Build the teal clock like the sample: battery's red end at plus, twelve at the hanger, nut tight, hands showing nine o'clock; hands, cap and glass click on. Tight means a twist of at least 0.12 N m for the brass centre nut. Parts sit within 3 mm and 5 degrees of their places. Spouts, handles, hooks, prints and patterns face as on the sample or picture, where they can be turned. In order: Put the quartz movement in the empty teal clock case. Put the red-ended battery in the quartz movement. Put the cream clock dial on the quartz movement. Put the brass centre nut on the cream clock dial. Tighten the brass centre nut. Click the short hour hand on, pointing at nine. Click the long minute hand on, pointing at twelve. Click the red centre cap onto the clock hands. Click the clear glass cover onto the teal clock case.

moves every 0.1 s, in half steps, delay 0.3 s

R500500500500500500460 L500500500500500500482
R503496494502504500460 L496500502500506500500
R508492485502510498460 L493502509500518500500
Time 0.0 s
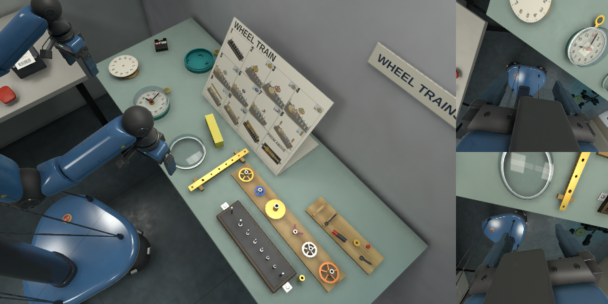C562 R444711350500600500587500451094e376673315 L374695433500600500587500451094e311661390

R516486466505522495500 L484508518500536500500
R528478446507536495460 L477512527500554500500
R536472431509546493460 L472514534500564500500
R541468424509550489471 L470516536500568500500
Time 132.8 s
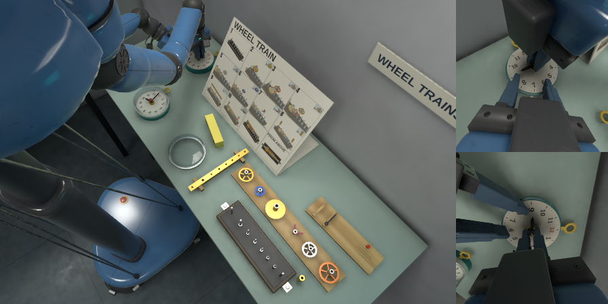C562 R467733484500600500578500563011e452667406 L456733487573567486481500402050e371671432

hold
R500500502500500500519
hold
hold
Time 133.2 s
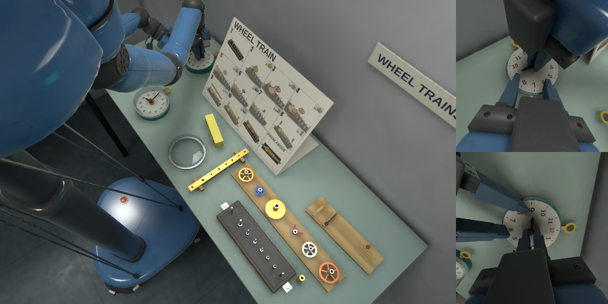C562 R467733484500600500578500563011e452667406 L456733487573567486481500402050e371671432

R500500500
hold
hold
hold
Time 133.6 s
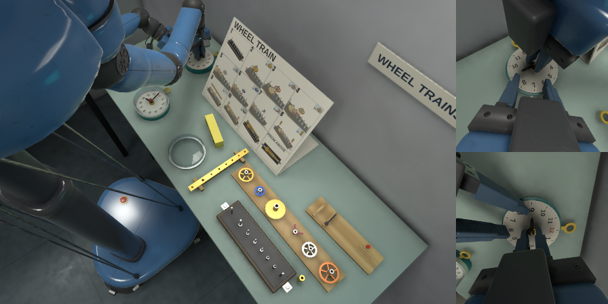C562 R467733484500600500578500563024e452667406 L456733487573567486481500402050e371671432

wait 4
R500500500
hold
hold
R500486500
R500472496
R497462474
R495460446
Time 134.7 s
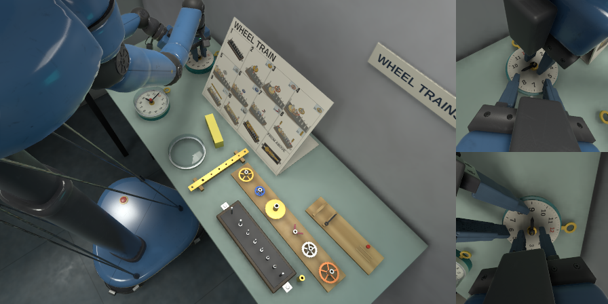C562 R467733484500600500578500563030e452667406 L456733487573566486481500402050e371671432

R492474418
R490492399
R489500391
R491502390
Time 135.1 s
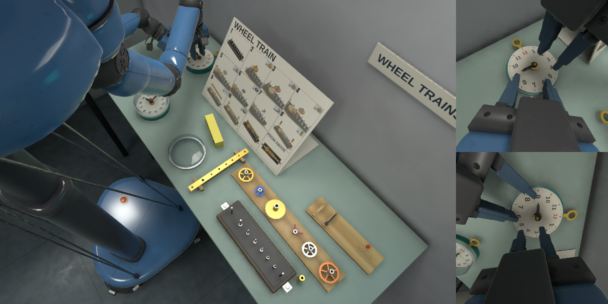C562 R466724476500600500578499562030e451672400 L456733487573566486481500402050e371671432

R491502390
R495502392498502500500
R515502395498508500500
R538502403500516500500
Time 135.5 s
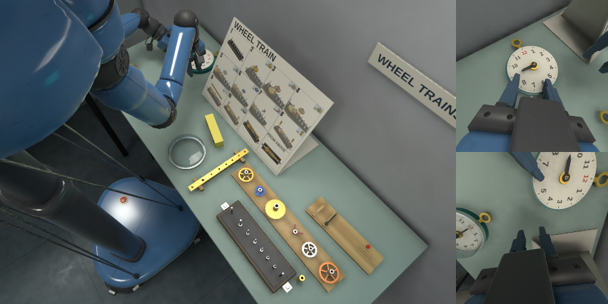C562 R464724452500600501578499562030e447683379 L456733487573566486481500402050e371671432

R558502410500524500500
R568502415498528500500
R573502419498528500500
R573502419498528500500
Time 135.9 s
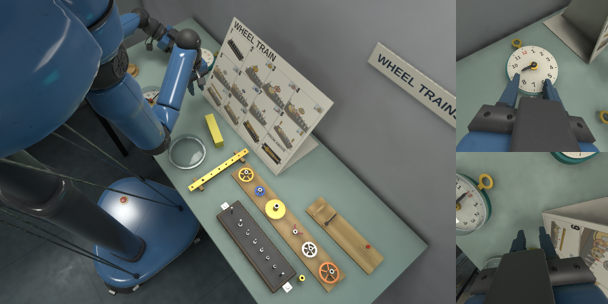C562 R469724430500600501583499555030e444689359 L456733487573566486481500402050e371671432

R573502419498528500500
R573502419498528498500
R575500418500528498500
R575500418500528498500
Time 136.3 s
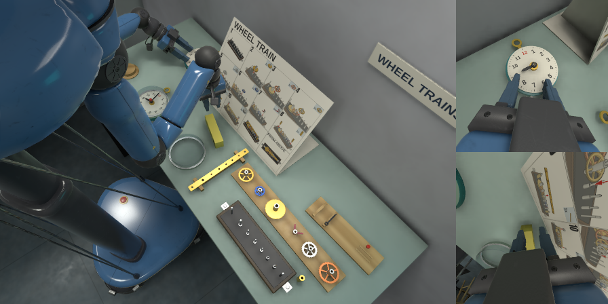C562 R484724412499600501593500537030e442689350 L456733487573566486481500402050e371671432

R575502418498528498500
R575502418498528500500
R575500418498528500500
R575500418498528498500
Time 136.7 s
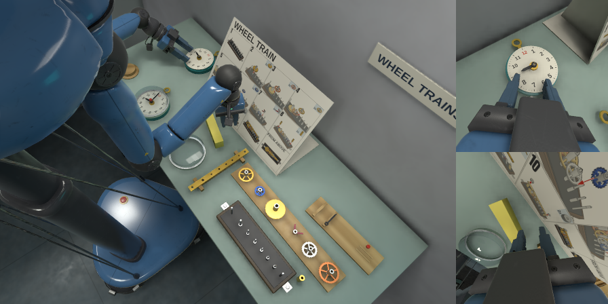C562 R500724394500600501599500516030e440689347 L456733487573566486481500402050e371671432

R577502418498528498500
R577502418498528498500
R575500418498528498500
R574500416498530500500
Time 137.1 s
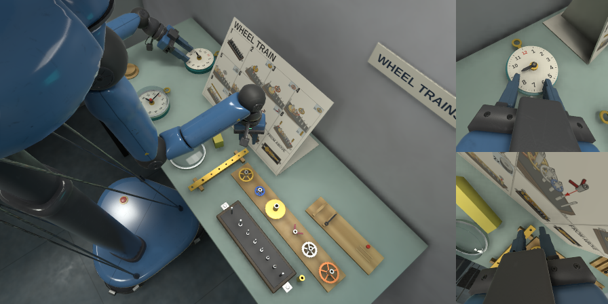C562 R516724376499600501600501495030e444689349 L456733487573566486481500402050e371671432

R574500416500530500500
R577500418500528498500
R577500418498528498500
R574500416498528500500
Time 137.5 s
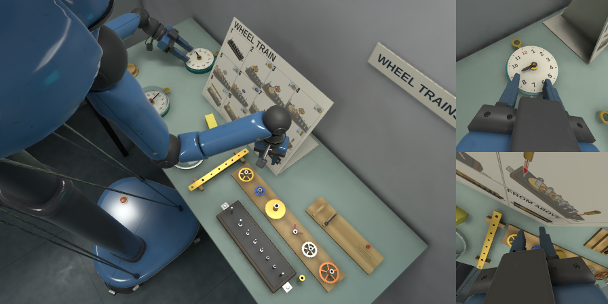C562 R532725358499600501596501473030e454688349 L456733487573566486481500402050e371671432

R575500418498528500500
R575498418498528498500
R573498419498528498500
R573500419500528498500
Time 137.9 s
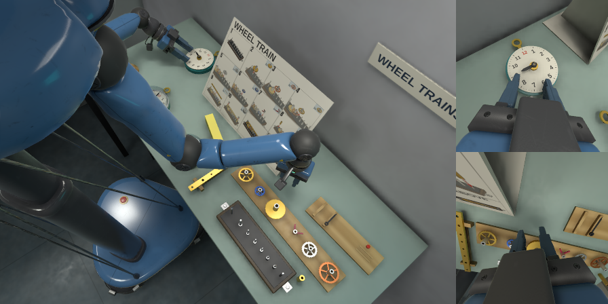C562 R548725340499600501589501454030e469685346 L456733487573566486481500402050e371671432

R573500421500528500500
R567500425500526500500
R553510441498522498500
R539522459498518498500
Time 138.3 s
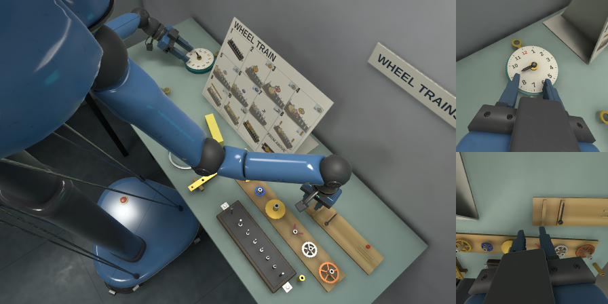C562 R566725320499600501575501434030e489675337 L456733487573566486481500402050e371671432

R522524479500512498500
R505520495500506498500
hold
R500502502
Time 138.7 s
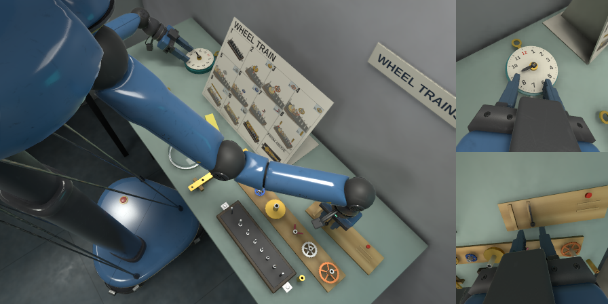C562 R575728311500600500566501425030e497668332 L457733487573567486481500402050e371671432

hold
hold
R502508504500500500491
R503516506500498500500
R501522506500496500500
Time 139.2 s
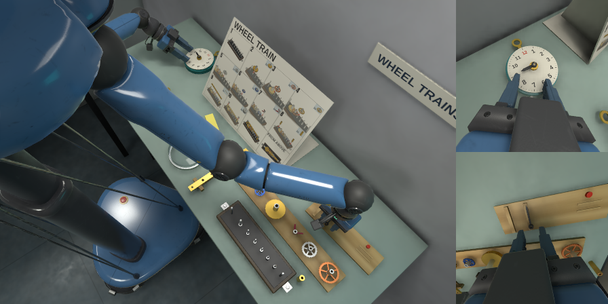C562 R575730310500600500565500424030e498667332 L456733487573566486481500402050e371671432

R502524504500496500500
R500522502
R500514500
hold
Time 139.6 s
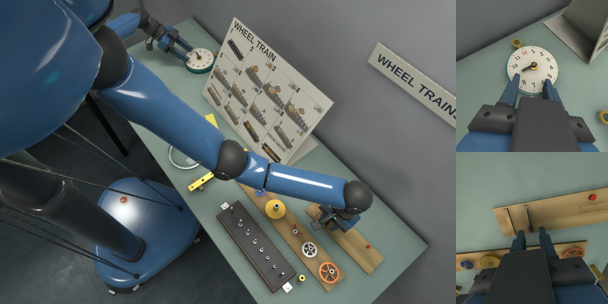C562 R575733311500600500566500425025e498667332 L456733487573567486481500402050e371671432

R500502500
R500500502500500500479
hold
hold
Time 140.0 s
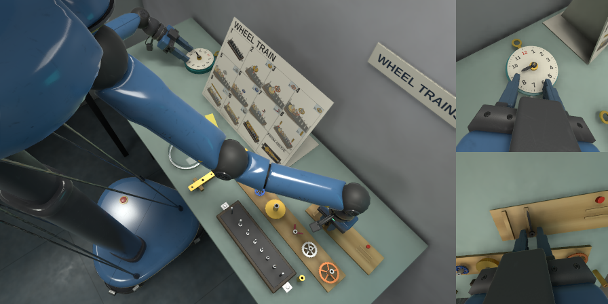C562 R575737311500600501566500425021e499667332 L456733487573567486481500402050e371671432

hold
hold
R500500500
hold
hold
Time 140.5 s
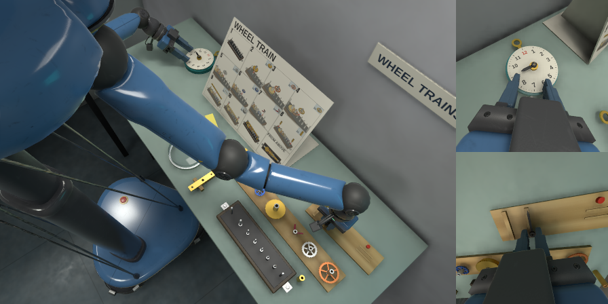C562 R575737311500600501566500425011e499667332 L456733487573567486481500402050e371671432

R500486500
R498470502
R489448509
R476434521
R451452540
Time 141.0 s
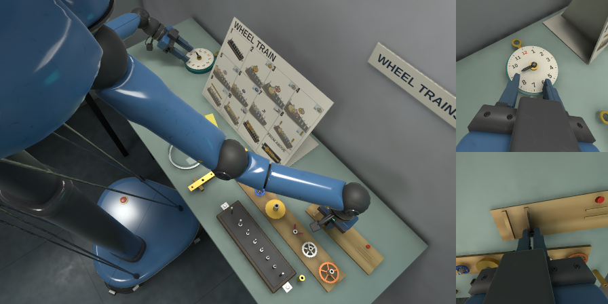C562 R575736311500600501566500425011e498667332 L456733487573567486481500402050e371671432

R429482559500502502500
R418498570
R416500571500502502500
R416502571
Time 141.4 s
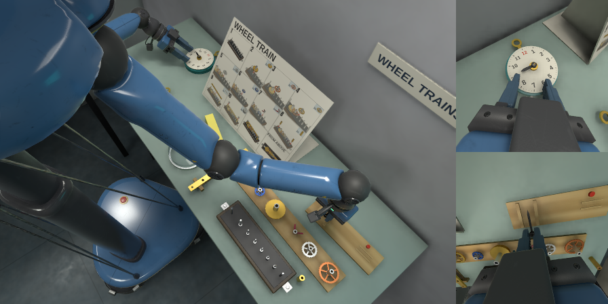C562 R569724316501600500566500425011e492672335 L457733487573567486481500402050e371671432

R416502571500502502500
R416502571
R416502571500502500500
R414504571
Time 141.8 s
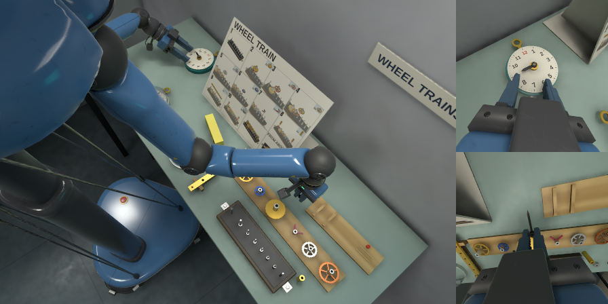C562 R551724331500600500565500424011e474683342 L456733487573567486481500402050e371671432

R416502569502502502500
R416502569502502502500
R418502570
R418502570500502502500
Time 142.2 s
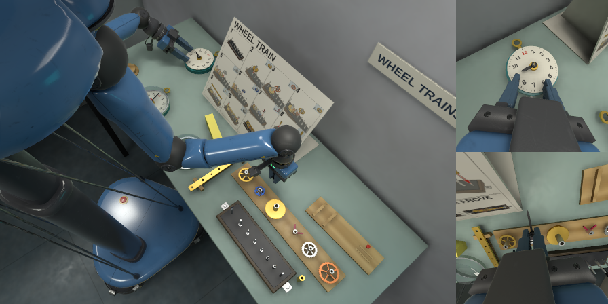C562 R533724346501600499564499423011e456688347 L456733487573567486481500402050e371671432

R418502570
R423502576502504502500
R427502581502504500500
R432502585502504500500
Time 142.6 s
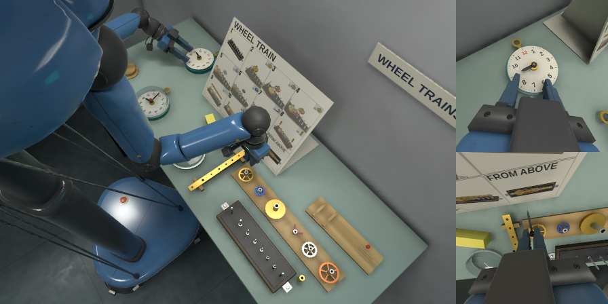C562 R515724361500600500563499422011e440689347 L456733487573567486481500402050e371671432

R434502587502506502500
R436502588500506502500
R436502588500506502500
R436500588502506502500
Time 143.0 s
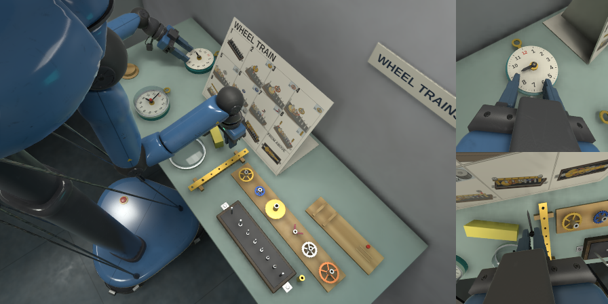C562 R498724378501600500561499421011e430689342 L456733487573567486481500402050e371671432

R436500588502506502500
R436500588502506502500
R435502591502506502500
R435502591500506502500
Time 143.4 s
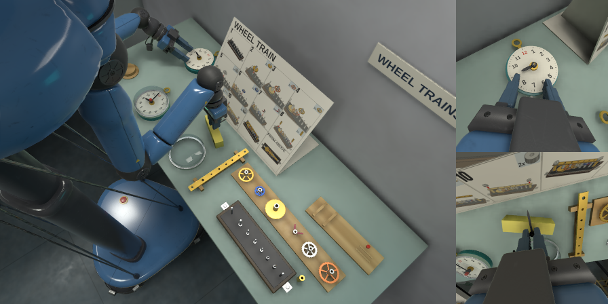C562 R484724397501600499557499418011e433689339 L456733487573567486481500402050e371671432

R437500590500506502500
R438500590502506502500
R443500594502506502500
R464500601
